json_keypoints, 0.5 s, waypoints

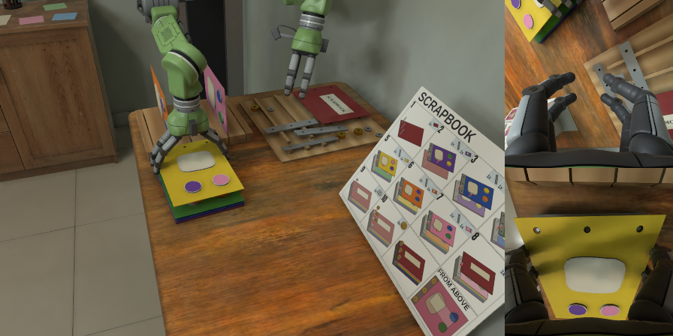R 599 -196 43, 0 -4 -100, -9 100 -4, 126, tips 18 -86 138, 18 86 138, -18 85 138, -18 -87 138. L 563 90 174, 22 -27 -94, -84 44 -32, 40, tips 18 28 146, 18 -28 147, -18 -28 146, -18 28 147. Base. Camera 1465 -309 654, -77 24 -59, 30 95 0
{"right": {"points": [599.0, -191.6, 162.4, 605.4, -268.6, 45.1, 592.9, -123.1, 39.9], "thumb": [18.5, -86.3, 138.1], "index": [18.4, 85.7, 138.0], "middle": [-18.4, 85.5, 137.8], "ring": [-18.4, -86.9, 137.7]}, "left": {"points": [536.8, 122.7, 286.7, 537.7, 102.9, 164.6, 588.2, 76.6, 184.0], "thumb": [18.2, 28.0, 146.5], "index": [18.4, -28.1, 146.6], "middle": [-18.4, -27.5, 146.3], "ring": [-18.4, 27.6, 146.9]}, "base": [0.0, 0.0, 0.000]}

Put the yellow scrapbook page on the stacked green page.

{"right": {"points": [599.6, -191.9, 146.5, 605.4, -268.7, 29.0, 592.9, -123.2, 24.2], "thumb": [18.5, -55.6, 147.9], "index": [18.4, 44.3, 149.2], "middle": [-18.4, 50.1, 148.2], "ring": [-18.4, -45.4, 148.8]}, "left": {"points": [537.0, 122.7, 286.7, 538.0, 102.8, 164.6, 588.2, 76.6, 183.9], "thumb": [18.2, 27.5, 146.4], "index": [18.4, -28.2, 146.5], "middle": [-18.4, -27.6, 146.3], "ring": [-18.4, 28.4, 146.8]}, "base": [0.0, -0.1, 0.000]}
